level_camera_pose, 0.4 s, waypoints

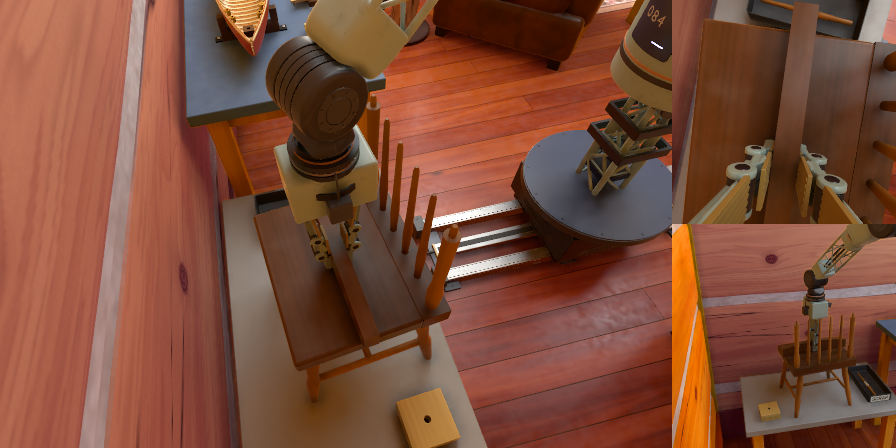R -39 623 374, 0 100 0, 95 0 32, 24. Base. Camera 1398, -5 82 57, 100 6 0
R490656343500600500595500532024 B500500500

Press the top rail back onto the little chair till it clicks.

R491645344500600500595500532000
